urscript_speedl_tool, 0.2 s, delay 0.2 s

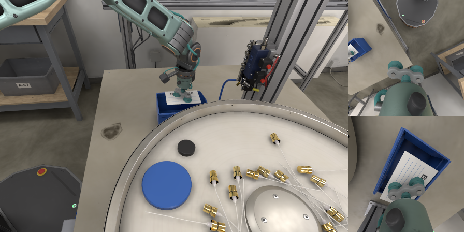R 52 472 578, 0 100 1, -79 -1 62, 0. L -381 148 685, 0 100 0, -80 0 60, 40. Camera 594, 3 70 71, 100 -4 0

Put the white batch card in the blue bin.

speedl(in_tool([0.014, 0.006, 0.093, 0.00, 0.00, 0.00]), a=5) # right
rq_move(255) # right
speedl(in_tool([0.000, 0.000, 0.000, 0.00, 0.00, 0.00]), a=5) # left
rq_move(0) # left
